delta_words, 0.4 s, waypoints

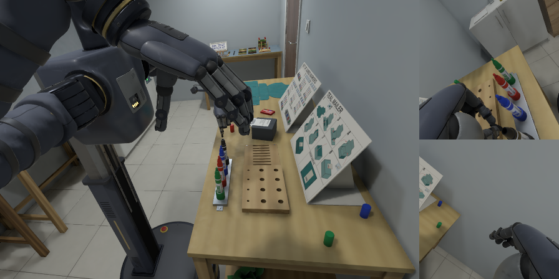R -31 138 279, 0 100 0, 99 0 -12, 96, tips 15 -12 123, 21 106 124, 4 106 125, -13 107 122, -28 104 102. L -10 466 830, 1 100 -5, -11 5 99, 0, tips 15 -38 124, 17 -56 125, 6 -45 63, -10 -43 56, -22 -41 51. Base. Camera 657, -7 52 85, 99 13 0

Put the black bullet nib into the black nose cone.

R right 0 L down 19 away 1 tipaway 0t502491497i501509497m500500500r500500500l501501500 B500500500
